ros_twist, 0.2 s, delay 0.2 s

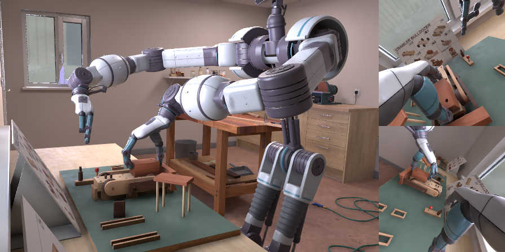R 758 -262 180, 0 2 -100, 18 98 2, 86, tips 22 -14 152, 22 130 153, 8 55 94. L 612 1 128, 0 1 -100, -100 0 0, 87, tips 21 -4 153, 34 -112 154, 9 -112 154. Base. Camera 1010 1079 437, -46 -87 -15, -89 46 3

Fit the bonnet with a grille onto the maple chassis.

right_twist: {linear: {x: -0.005, y: 0.119, z: -0.082}, angular: {x: -0.04, y: 0.03, z: -0.77}}
right_gripper: {position: 0.063}
right_thumb: {thumb_x: 0.000, thumb_y: 0.035, thumb_z: -0.003}
right_index: {index_x: 0.000, index_y: -0.036, index_z: -0.002}
right_middle: {middle_x: 0.000, middle_y: 0.000, middle_z: 0.000}
left_twist: {linear: {x: 0.002, y: 0.000, z: 0.004}, angular: {x: 0.00, y: 0.02, z: 0.00}}
left_gripper: {position: 0.089}
left_thumb: {thumb_x: 0.000, thumb_y: 0.030, thumb_z: 0.000}
left_index: {index_x: 0.000, index_y: -0.018, index_z: 0.000}
left_middle: {middle_x: 0.000, middle_y: -0.018, middle_z: 0.000}
cmd_vel: {linear: {x: 0.000, y: 0.000}, angular: {z: 0.00}}
